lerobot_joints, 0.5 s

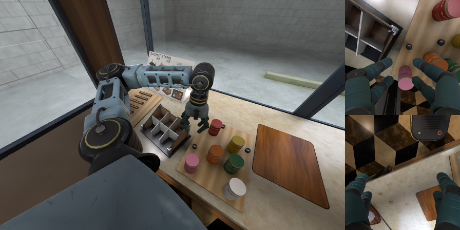R joints 9 121 16 117 -50 96 121, 342 -329 334, 0 0 -100, 0 100 0, 112, tips 19 -66 131, 19 66 131, -19 66 131, -19 -66 131. L joints 94 79 -83 133 -81 97 8, 349 271 186, 0 -1 -100, 69 -73 1, 33, tips 19 25 131, 19 -25 131, -19 -24 131, -19 25 131. Torso joints 623. Base. Head 55 45. Camera 98 67 566, 40 58 -71, 82 -57 0
{"right_j1.pos": 9.5, "right_j2.pos": 121.5, "right_j3.pos": 15.7, "right_j4.pos": 117.1, "right_j5.pos": -50.2, "right_j6.pos": 96.1, "right_j7.pos": 121.1, "right_grip.pos": 100, "right_thumb_x.pos": 18.6, "right_thumb_y.pos": -65.9, "right_thumb_z.pos": 131.2, "right_index_x.pos": 18.6, "right_index_y.pos": 65.7, "right_index_z.pos": 131.2, "right_middle_x.pos": -18.6, "right_middle_y.pos": 65.7, "right_middle_z.pos": 131.2, "right_ring_x.pos": -18.6, "right_ring_y.pos": -65.7, "right_ring_z.pos": 131.2, "left_j1.pos": 94.2, "left_j2.pos": 79.4, "left_j3.pos": -82.7, "left_j4.pos": 132.8, "left_j5.pos": -81.3, "left_j6.pos": 97.1, "left_j7.pos": 7.5, "left_grip.pos": 30, "left_thumb_x.pos": 18.7, "left_thumb_y.pos": 24.8, "left_thumb_z.pos": 131.1, "left_index_x.pos": 18.6, "left_index_y.pos": -24.7, "left_index_z.pos": 131.1, "left_middle_x.pos": -18.6, "left_middle_y.pos": -24.2, "left_middle_z.pos": 131.3, "left_ring_x.pos": -18.6, "left_ring_y.pos": 25.1, "left_ring_z.pos": 130.9, "t1.pos": 623.3, "forward.pos": 0.0, "left.pos": 0.0, "turn_left.pos": 0.0, "pan.pos": 55.0, "tilt.pos": 45.0}

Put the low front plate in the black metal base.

{"right_j1.pos": 9.4, "right_j2.pos": 121.6, "right_j3.pos": 15.7, "right_j4.pos": 117.1, "right_j5.pos": -50.2, "right_j6.pos": 96.1, "right_j7.pos": 121.1, "right_grip.pos": 100, "right_thumb_x.pos": 18.6, "right_thumb_y.pos": -65.8, "right_thumb_z.pos": 131.2, "right_index_x.pos": 18.6, "right_index_y.pos": 65.7, "right_index_z.pos": 131.2, "right_middle_x.pos": -18.6, "right_middle_y.pos": 65.7, "right_middle_z.pos": 131.2, "right_ring_x.pos": -18.6, "right_ring_y.pos": -65.7, "right_ring_z.pos": 131.2, "left_j1.pos": 91.4, "left_j2.pos": 97.0, "left_j3.pos": -80.0, "left_j4.pos": 115.6, "left_j5.pos": -85.3, "left_j6.pos": 100.2, "left_j7.pos": -7.3, "left_grip.pos": 30, "left_thumb_x.pos": 18.7, "left_thumb_y.pos": 25.4, "left_thumb_z.pos": 131.0, "left_index_x.pos": 18.6, "left_index_y.pos": -24.7, "left_index_z.pos": 131.0, "left_middle_x.pos": -18.6, "left_middle_y.pos": -24.4, "left_middle_z.pos": 131.3, "left_ring_x.pos": -18.6, "left_ring_y.pos": 25.2, "left_ring_z.pos": 130.9, "t1.pos": 623.3, "forward.pos": 0.0, "left.pos": 0.1, "turn_left.pos": 0.0, "pan.pos": 55.0, "tilt.pos": 45.0}
